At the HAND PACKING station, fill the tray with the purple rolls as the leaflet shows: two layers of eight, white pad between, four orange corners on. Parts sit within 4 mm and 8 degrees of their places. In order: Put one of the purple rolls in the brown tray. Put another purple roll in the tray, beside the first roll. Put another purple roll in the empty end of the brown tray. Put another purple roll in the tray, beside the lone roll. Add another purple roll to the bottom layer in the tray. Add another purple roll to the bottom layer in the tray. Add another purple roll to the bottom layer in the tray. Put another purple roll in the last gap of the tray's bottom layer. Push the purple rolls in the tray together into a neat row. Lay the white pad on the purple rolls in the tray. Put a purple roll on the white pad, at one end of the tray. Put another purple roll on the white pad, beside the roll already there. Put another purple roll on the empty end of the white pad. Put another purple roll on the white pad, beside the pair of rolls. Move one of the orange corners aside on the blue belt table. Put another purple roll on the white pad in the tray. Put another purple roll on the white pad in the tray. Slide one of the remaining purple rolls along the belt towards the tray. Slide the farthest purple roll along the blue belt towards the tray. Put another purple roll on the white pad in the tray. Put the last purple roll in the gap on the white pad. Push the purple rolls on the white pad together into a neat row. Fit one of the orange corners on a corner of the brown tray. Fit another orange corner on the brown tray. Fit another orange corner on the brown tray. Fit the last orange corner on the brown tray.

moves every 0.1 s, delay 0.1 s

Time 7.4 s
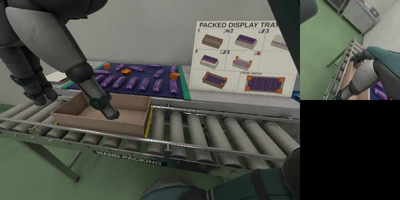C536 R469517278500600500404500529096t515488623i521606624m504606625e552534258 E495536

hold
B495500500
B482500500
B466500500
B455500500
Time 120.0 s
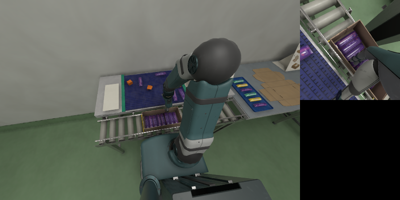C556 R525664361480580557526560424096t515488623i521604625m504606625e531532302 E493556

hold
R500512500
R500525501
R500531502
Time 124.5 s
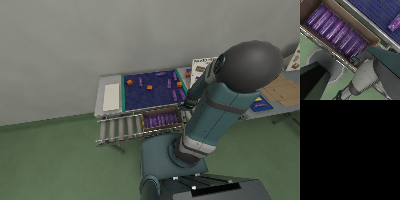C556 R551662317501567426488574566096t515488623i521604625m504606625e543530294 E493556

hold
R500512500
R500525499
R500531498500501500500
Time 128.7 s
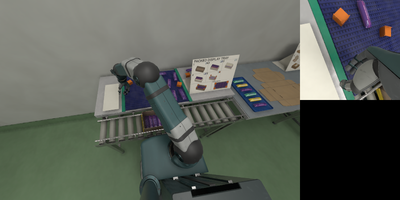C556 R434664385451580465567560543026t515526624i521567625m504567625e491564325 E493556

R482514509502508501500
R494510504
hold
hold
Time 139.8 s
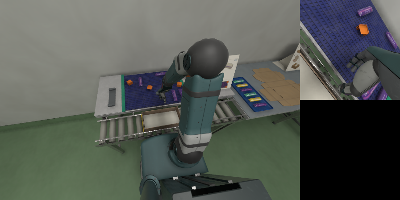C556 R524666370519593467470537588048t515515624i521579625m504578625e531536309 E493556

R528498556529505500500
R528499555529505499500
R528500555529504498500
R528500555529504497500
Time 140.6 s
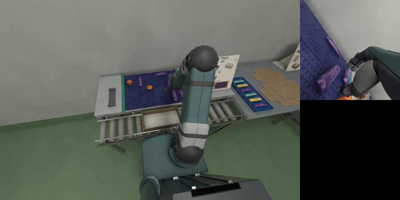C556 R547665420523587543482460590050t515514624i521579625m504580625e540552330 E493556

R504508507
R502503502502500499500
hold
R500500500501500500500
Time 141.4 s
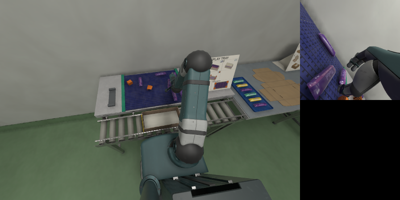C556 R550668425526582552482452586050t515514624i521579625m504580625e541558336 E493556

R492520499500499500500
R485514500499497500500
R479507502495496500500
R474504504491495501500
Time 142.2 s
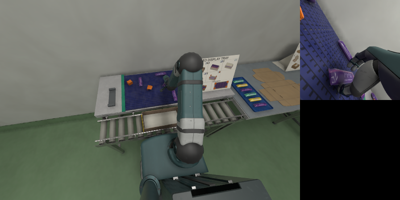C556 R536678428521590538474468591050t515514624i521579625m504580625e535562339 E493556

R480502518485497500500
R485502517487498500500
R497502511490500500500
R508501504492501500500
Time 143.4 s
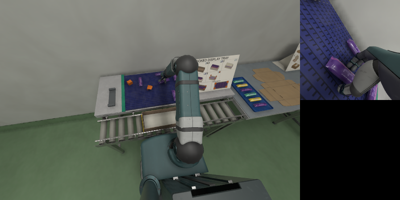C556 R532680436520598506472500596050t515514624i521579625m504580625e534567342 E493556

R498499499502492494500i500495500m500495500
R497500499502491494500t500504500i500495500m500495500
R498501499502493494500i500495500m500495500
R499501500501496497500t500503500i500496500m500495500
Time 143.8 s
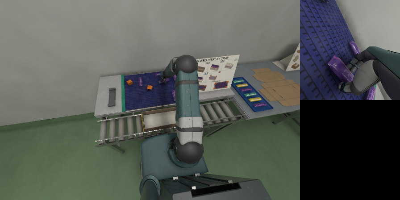C556 R532680435527596511462500593037t515521624i521572625m504573625e533566342 E493556

Rt500503500i500496500m500495500
R500500500t500503500i500496500m500495500
Rt500499500i500495500m500499500
Rt500503499i500499499m500499499
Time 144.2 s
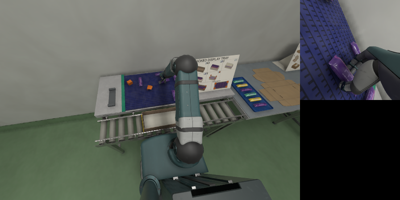C556 R532680436528595512460500592031t515522624i521568625m504568626e533566342 E493556

Rt501510498i500496498m500497498
Rt502517497i500493498m500495498
R500497500
R500487500t501515497i499491498m501494499
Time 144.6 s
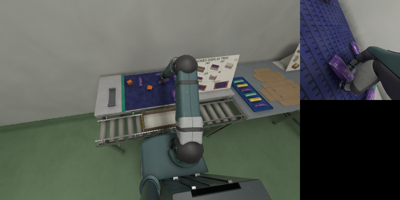C556 R532680435528595512460500592029t515524624i521568625m504568625e533566342 E493556

R499477497500501501500
R495474485496506505500
R490476471491513511500m500494498
R486484459487520515500
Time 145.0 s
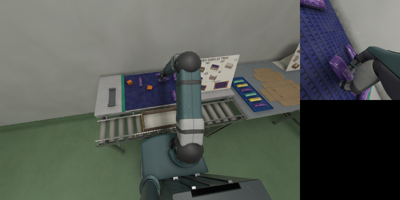C556 R530671431523597507466502594029t516524624i521568625m504568626e533560338 E493556

R483493450485524517500
R482497447484526516500
R482498447483527514500
R482499447483528513500
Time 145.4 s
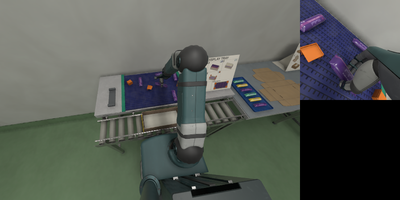C556 R521667409497598482499518598029t516524624i521568625m504568626e531550328 E493556

R481499446483528511500
R480499445483527508500
R480499445483528506500
R480499445483527504500
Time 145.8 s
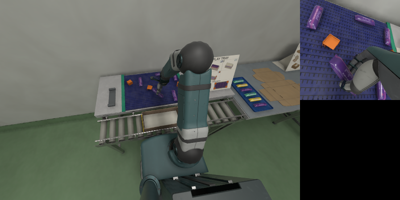C556 R512666385471590466533543584029t516524624i521568625m504568626e529542319 E493556

R480498445483526502500
R480498444484525499500
R479499444484524497500
R479499445485523494500t499514497
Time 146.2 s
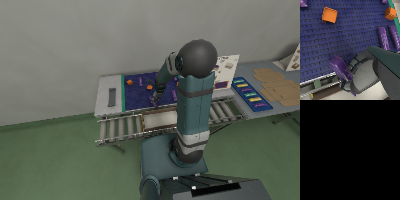C556 R503665360455580461560560553029t516524624i521568625m504568626e525537311 E493556

R480498445486521492500
R480498446487518490500
R483500452489514489500
R491508470494508492500
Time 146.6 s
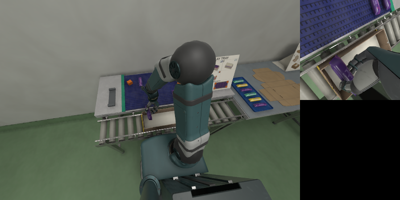C556 R493665337452578460579558521029t514524624i521568625m504568626e520534303 E493556

R498514488497503497500
R502511498498501499500
hold
hold
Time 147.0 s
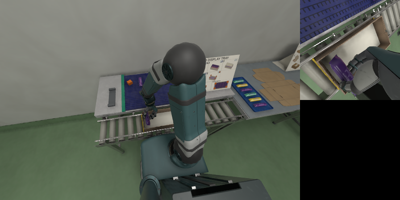C556 R491669331455579459583555514029t514524624i521568625m504568626e516536303 E493556

hold
R500510501498500499500
R500520501497500498500
R500527501
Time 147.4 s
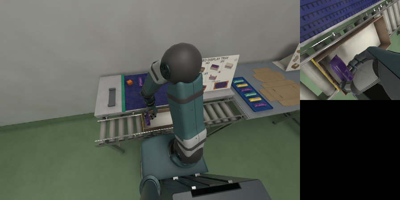C556 R491672331455579458583554513029t514524624i521568625m504568626e514537306 E493556

R500529500
R500525500
R500518500
R500509499
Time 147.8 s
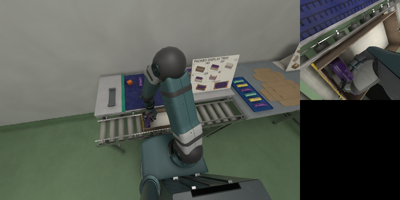C556 R492683332456579457583554513029t514524624i521568625m504568626e510544315 E493556

hold
Rt501515497i500491498
hold
Rt501511497i500494498m500495498
Rt500504499i500498499m500498499
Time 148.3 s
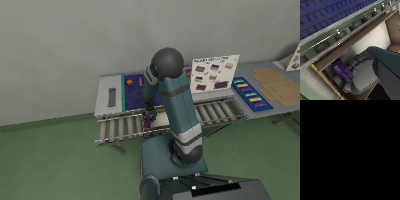C556 R492685331456579457583554513029t514524624i521568625m504568626e509545317 E493556

R501499501500501500500t500499500i500501500m500501500
R502498501t500497500i500503500m500503500
R503496501500501500500t500495500i500505500m500505500
R504486500500502500500t500490500i500511500m500512500
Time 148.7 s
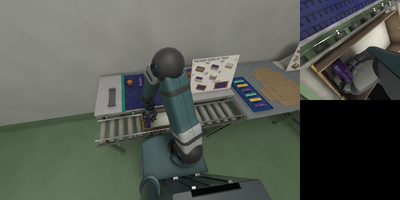C556 R492684332455579457583554512033t514522624i521569625m504570626e509545316 E493556

R505476500500502500500t501493500i500509500m500509500
R507467500500502500500t501496500
R510463503500505500500i500501500
R521468513501515498500
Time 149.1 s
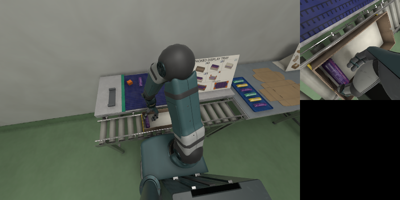C556 R494675332454579459584554510050t515514624i521579625m504580626e514539309 E493556

R532478523502526497500
R540489531504533496500
R543496534504537495500
R542499534504537495500
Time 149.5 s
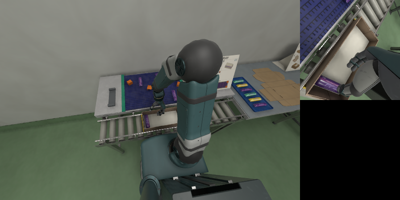C556 R507664342446582479584551482051t515514624i521579625m504580626e525534304 E493556

R541501535504536495500
R540501536504535495500
R539500537504534495500
R539500537503533495500
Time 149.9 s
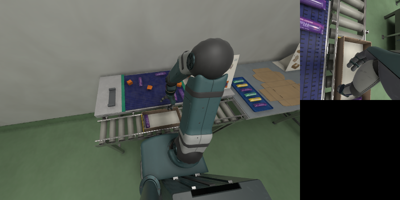C556 R527664358450586513567547443051t515514624i521579625m504580626e533536309 E493556

R539501537503532495500
R539501538503531495500
R539500538503530495500
R538500536503527496500
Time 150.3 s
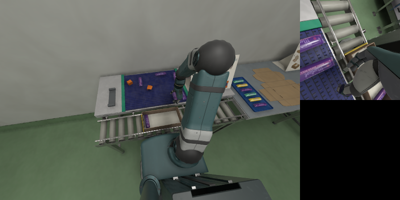C556 R546664375469588536537546419051t515514624i521579625m504580626e541540316 E493556

R534501533503524496500
R523507523502517497500
R511512511502508499500
R503509504501503499500
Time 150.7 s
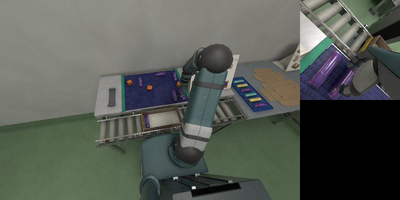C556 R561665389488588546509547412051t515514624i521579625m504580626e546547324 E493556

hold
hold
hold
R500511499
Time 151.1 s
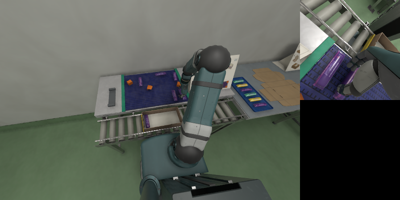C556 R562667390490588547507548413051t515514624i521579625m504580626e547548325 E493556

R500521498
R494521496500498500500
R485514495499497500500
R477507496497495501500
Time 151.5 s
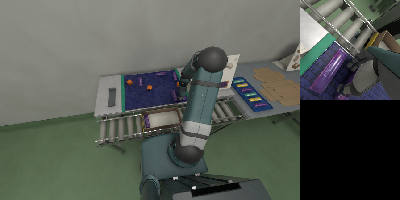C556 R560675388489588547509548413050t515514624i521579625m504580626e547551328 E493556

R473503498494494501500
R473501502490493501500
R474501505488493502500
R474502509488493501500
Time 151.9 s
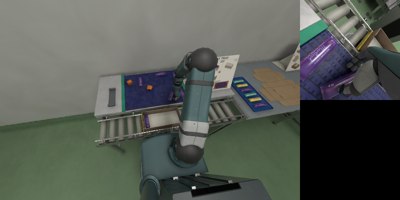C556 R549676388484592535516538409051t515514624i521579625m504580626e542553332 E493556

R475503513488494501500
R477503516488494501500
R480503519489494501500
R483503520489496500500
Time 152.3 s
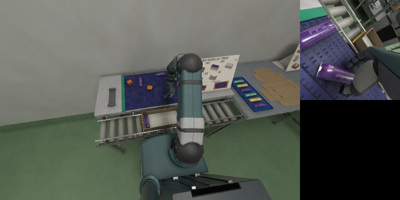C556 R537677393480597516525521405051t515514624i521579625m504580626e536564340 E493556

R488503519490497500500
R500503512491499500500
R511503504493502500500
R516503500494503500500
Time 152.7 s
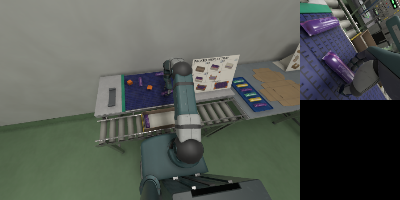C556 R534679399480598501527506404051t515514624i521579625m504580626e534578348 E493556

R515503500494503500500
hold
R502501500
R500500499500500500500
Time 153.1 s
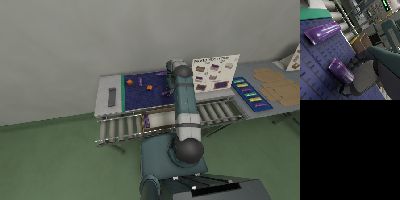C556 R539680399480598495524500403051t515514624i521579625m504580626e537585350 E493556

hold
Rt500505500i500495500m500495500
R497500500499496503500
R495500499499493505500t500505500m500495500
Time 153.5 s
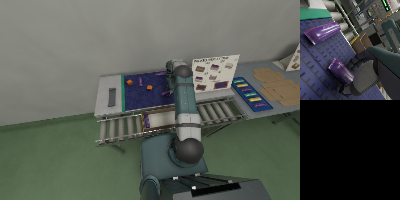C556 R539680399479598495525500403046t515516624i521577625m504578626e537585350 E493556

R496500499499495504500t500504500i500496500m500495500
Rt500504500i500496500m500495500
Rt500504500i500496500m500495500
Rt500504500i500496500m500494500
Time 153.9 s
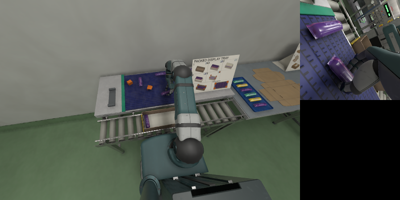C556 R537680399475597492531500405036t515521624i521571625m504571626e536585351 E493556

Rt500504500i500496500m500494500
Rt500499500i500496500m500500499
Ri500499500m500501499
Rt500507499i500498500m500497499
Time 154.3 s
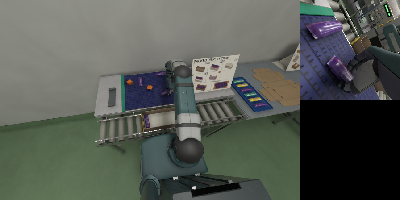C556 R537679399475597492531500405032t515521625i521568625m504569625e536585351 E493556

Rt501514497i500495499m500494499
R500498500t501518496i500492498m500493499
R500488500i500491497m501493498
R499477497500499501500i499490497m501492497
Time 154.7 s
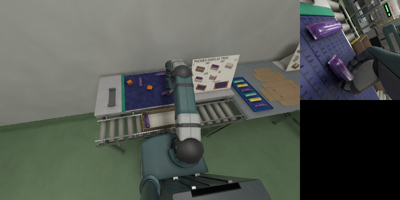C556 R537679399475597492531500405029t516524624i521568625m504568626e536585351 E493556

R492473484503493505500
R484475469506486509500i499491498
R477484456507479512500
R474493450508475514500
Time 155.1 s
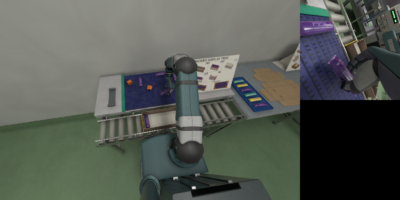C556 R532668389467594494544510411029t516524624i521567625m504567625e534569344 E493556

R472496448508473514500
R472496447507471513500
R472497448507470513500
R473497449507469513500
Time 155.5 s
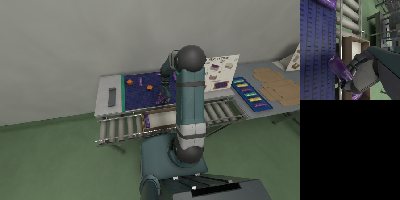C556 R519666366452587488572532439029t516524624i521567625m504567625e529549327 E493556

R473497449507467512500
R473497449506465512500
R473497451506465511500
R476498457505467509500
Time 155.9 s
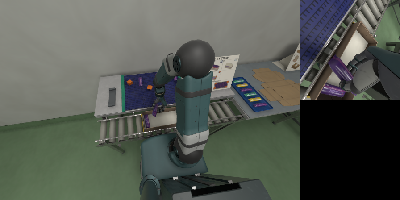C556 R506665343448580471585550485029t516524624i521567625m504567625e524537311 E493556

R486506473503478506500
R496514489501490503500
R501511499
hold
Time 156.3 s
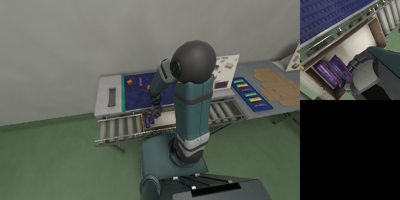C556 R500669332451578460582557511029t516524624i521567625m504567625e521534303 E493556

R501500500500500500500
hold
R501501501501500500500
R503506500505499503500
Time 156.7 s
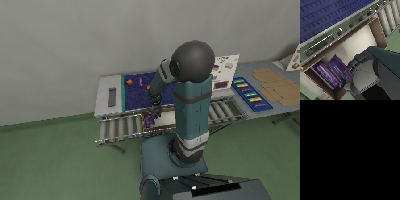C556 R500669332451578460582557511029t516524624i521567625m504567625e520535304 E493556

R504513499509498505500
R503524500507499503500
R501532500
R499529500
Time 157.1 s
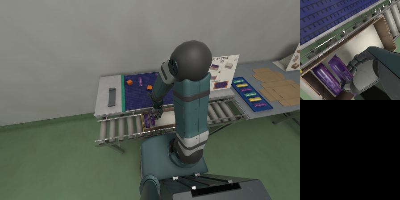C556 R501677333449579466579559518029t516524624i521567625m504567625e520536307 E493556

R499521500
R500511499
hold
hold
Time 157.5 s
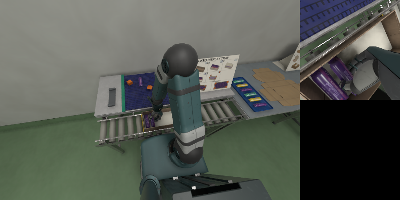C556 R501685333449579466579559518029t516524624i521567625m504567625e517542316 E493556

hold
R500499499t500508499i500496499m500496499
R499498499t501500500i500499500m500499500
R499498499500499500500t500498500i500502500m500502500
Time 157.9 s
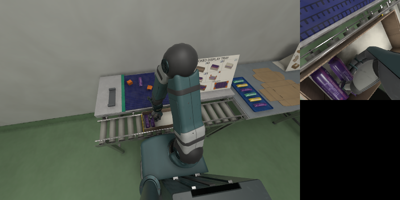C556 R501685332449579466579559518029t516523624i521568625m504568625e517542315 E493556

R498499500t500496500i500504500m500504500
R495498500500498500500t499491500i500511500m500512500
R493497499500497500500i500510500
R493497499500497500500t499495500m500507500
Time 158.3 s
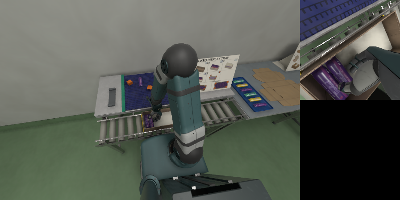C556 R499684332449579465578559520043t515517625i521575625m504575626e516541315 E493556

R495495499500498500500t500499500
R499485500
R502474501
R507464503500501501500
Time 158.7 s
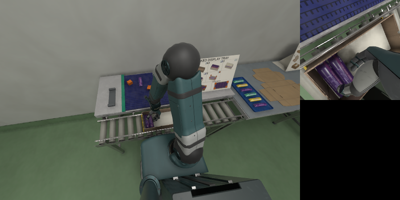C556 R498679332450579464578559522051t515514625i521580625m504579626e516539311 E493556

R513461507501501501500
R526473520503499503500
R540488533505496505500
R547497540507493505500
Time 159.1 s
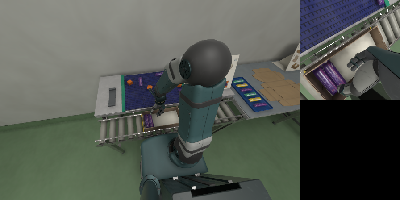C556 R506665339447578467575561524051t515514625i521580625m504579626e525532300 E493556

R547500541508491503500
R546501540508489502500
R546501541509487500500
R548500542509485499500
